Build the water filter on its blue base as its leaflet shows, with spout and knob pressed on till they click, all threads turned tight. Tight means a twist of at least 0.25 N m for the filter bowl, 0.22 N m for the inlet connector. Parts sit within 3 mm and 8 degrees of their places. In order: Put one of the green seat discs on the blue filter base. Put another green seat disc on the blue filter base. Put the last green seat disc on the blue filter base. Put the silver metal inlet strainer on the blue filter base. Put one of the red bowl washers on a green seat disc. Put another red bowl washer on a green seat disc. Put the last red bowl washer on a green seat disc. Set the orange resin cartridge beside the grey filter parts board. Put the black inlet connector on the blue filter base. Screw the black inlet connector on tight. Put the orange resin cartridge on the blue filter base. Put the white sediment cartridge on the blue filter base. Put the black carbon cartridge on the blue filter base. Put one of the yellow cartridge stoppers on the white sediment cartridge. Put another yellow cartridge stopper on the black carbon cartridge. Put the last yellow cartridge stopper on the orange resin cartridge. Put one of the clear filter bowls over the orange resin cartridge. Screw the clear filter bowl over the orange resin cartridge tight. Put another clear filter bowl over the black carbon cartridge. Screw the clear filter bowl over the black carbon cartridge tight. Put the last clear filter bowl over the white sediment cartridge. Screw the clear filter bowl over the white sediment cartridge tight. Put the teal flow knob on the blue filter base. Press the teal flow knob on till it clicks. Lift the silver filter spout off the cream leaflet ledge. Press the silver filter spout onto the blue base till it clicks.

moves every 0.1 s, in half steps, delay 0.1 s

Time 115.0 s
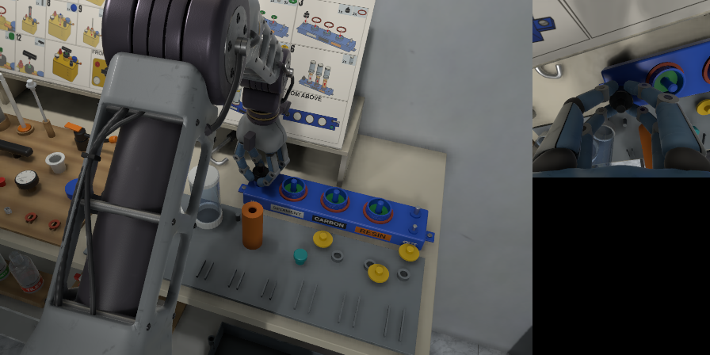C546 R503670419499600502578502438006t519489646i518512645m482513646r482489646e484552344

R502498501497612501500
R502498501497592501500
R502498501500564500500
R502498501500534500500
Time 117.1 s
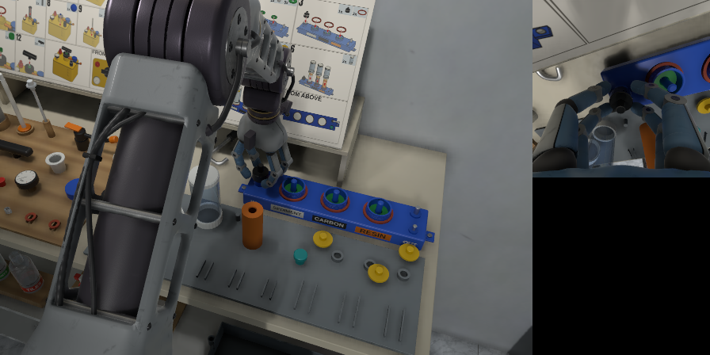C546 R503669419499600501589502454026t518479647i518521646m482522647r482479647e484552345

R500500500503386499500
R500500500501386498500
R500500500501386498500
R500500500503386499500
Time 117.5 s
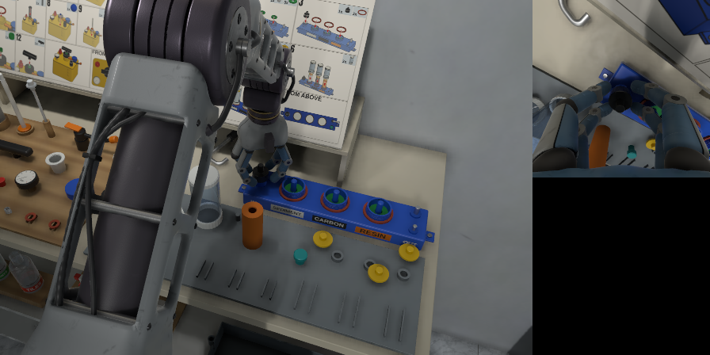C546 R503670419499600501588501548026t518479647i518521646m482522647r482479647e484552345

R500500500503386499500
R500500500501386498500
R500500500501386498500
R500500500503384499500
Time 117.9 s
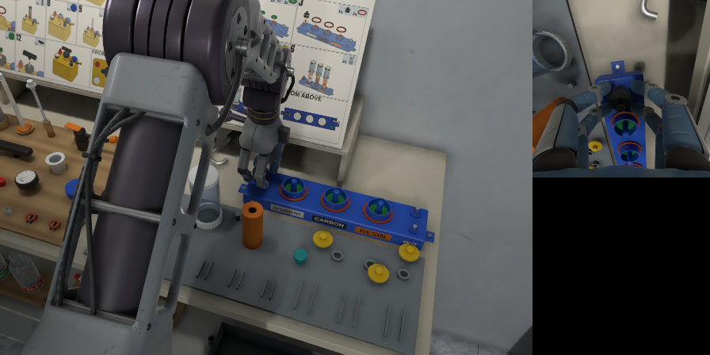C546 R503670419499600501531499595026t518479647i518521646m482522647r482479647e484552345

R500500500503384499500
R500500500501386498500
R500500500501386498500
R500500500503386499500
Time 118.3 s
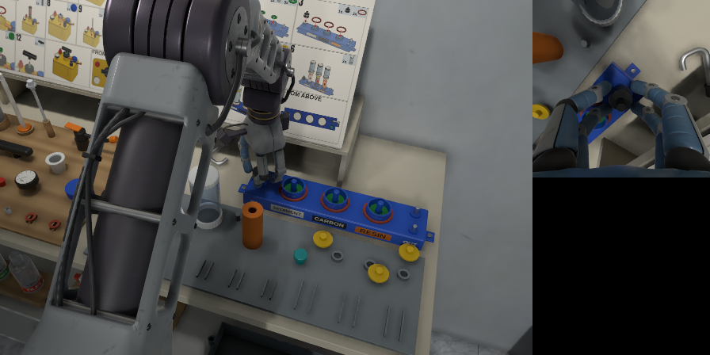C546 R503670419499600501438498579026t518479647i518521646m482522647r482479647e484552345

R500500500503386499500
R500500500501386498500
R500500500501386498500
R500500500503386499500
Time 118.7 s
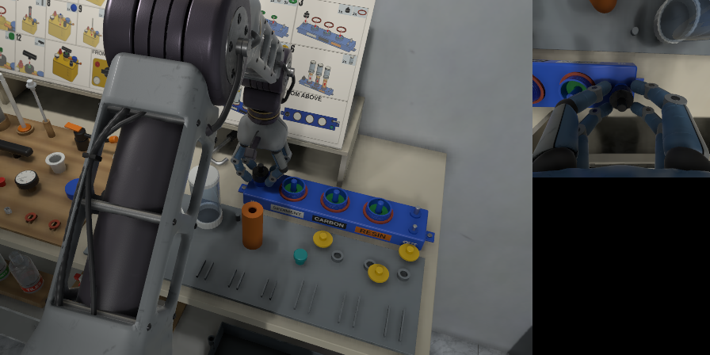C546 R503670419498600501401498515026t518479647i518521646m482522647r482479647e484552345

R500500500503386499500
R500500500502390497500
R500500500501410498500
R500500500500436500500
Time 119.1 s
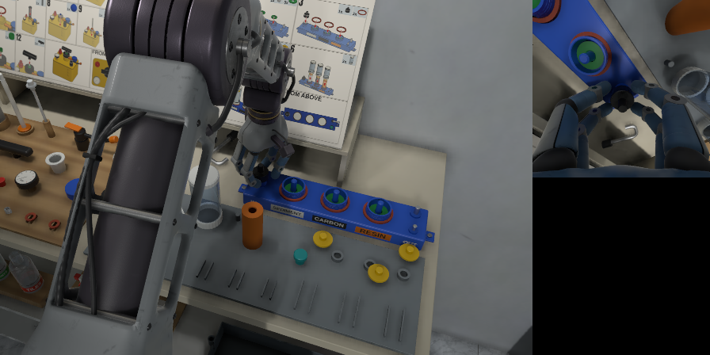C546 R503670419499600501424500435026t518479647i518521646m482522647r482479647e484552345

R500500500500466500500
R500500500
hold
hold
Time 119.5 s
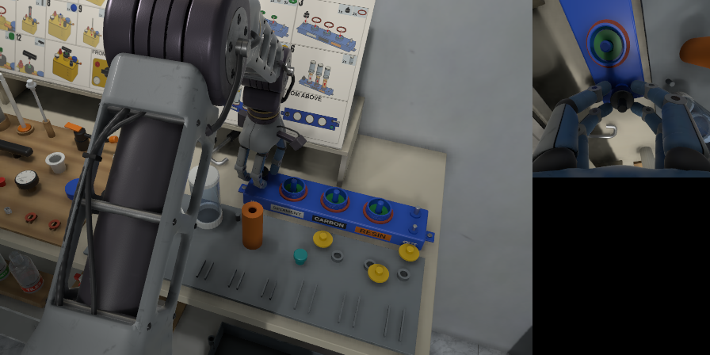C546 R503670419499600501447500415026t518479647i518521646m482522647r482479647e484552345

Rt500504500i500497500m500496500r500504500
R500500500500502500500t500505500i500496500m500495500r500505500
R500500500500504500500t500505500m500494500r500505500
R500500500500510500500t500505500i500496500m500494500r500505500
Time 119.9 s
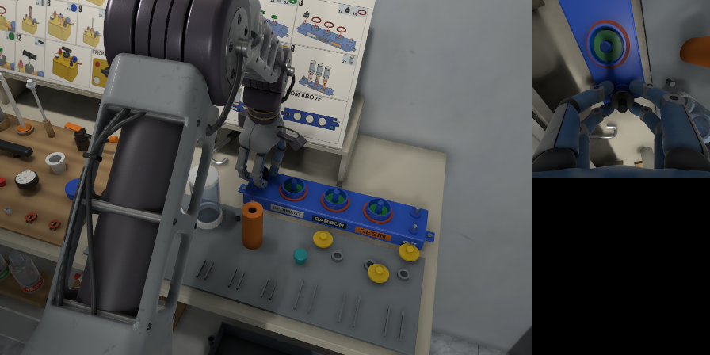C546 R503670419499600501446500416020t518483647i518519646m482518647r482482647e484552345

R500500500500528500500t500505500i500496501m500497500r500505500
R500500500500550500500t500505500i500496500m500500499r500505500
R500500500499580502500t500501500i500495500r500506500
R500500500499602502500t500504498i500493497m500490497r500507497
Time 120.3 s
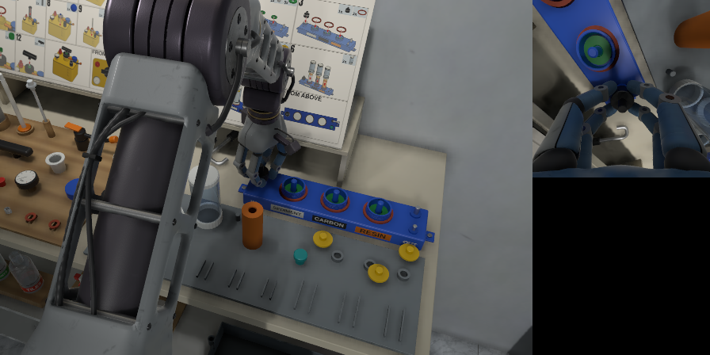C546 R503670419499600501424500435012t518487647i518515647m482517647r482487647e484552345

R500502500497612501500t500509495i500486494m500482493r500513493
R499500502497614501500t500514493i500481490m500477490r500518490
R499500502499614502500m500481492r500519491
R499498502499614502500t499512495i500482492
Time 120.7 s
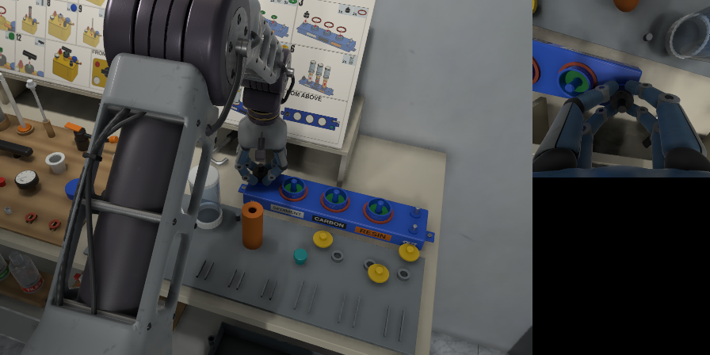C546 R503670419499600501401499513007t519489645i518513645m482512645r482489645e484552345

R502498501499614502500i500483493
R502498501499614502500
R501498503497614501500
R501498503497616501500
